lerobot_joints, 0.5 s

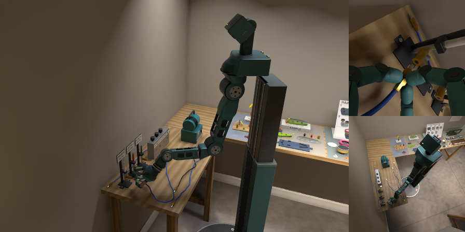R joints -8 7 84 19 -50 69, 586 33 902, 72 -33 -61, -9 -92 39, 9, tips 0 -16 136, 7 4 136, -13 7 136. Torso joints 805. Base. Camera 418 1358 1930, -3 -90 -43, -100 3 1
{"j1.pos": -7.6, "j2.pos": 6.6, "j3.pos": 83.6, "j4.pos": 19.1, "j5.pos": -49.6, "j6.pos": 69.4, "grip.pos": 6, "thumb_x.pos": 0.0, "thumb_y.pos": -15.7, "thumb_z.pos": 136.1, "index_x.pos": 6.6, "index_y.pos": 3.8, "index_z.pos": 136.2, "middle_x.pos": -12.9, "middle_y.pos": 7.4, "middle_z.pos": 136.5, "t1.pos": 805.5, "forward.pos": 0.0, "left.pos": 0.0, "turn_left.pos": 0.0}

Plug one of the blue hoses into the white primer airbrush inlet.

{"j1.pos": -6.6, "j2.pos": 9.0, "j3.pos": 79.9, "j4.pos": 19.6, "j5.pos": -47.7, "j6.pos": 67.4, "grip.pos": 0, "thumb_x.pos": 0.0, "thumb_y.pos": -7.7, "thumb_z.pos": 130.1, "index_x.pos": 5.5, "index_y.pos": 2.8, "index_z.pos": 136.0, "middle_x.pos": -3.9, "middle_y.pos": -1.6, "middle_z.pos": 128.5, "t1.pos": 805.5, "forward.pos": -0.1, "left.pos": 0.0, "turn_left.pos": 0.0}
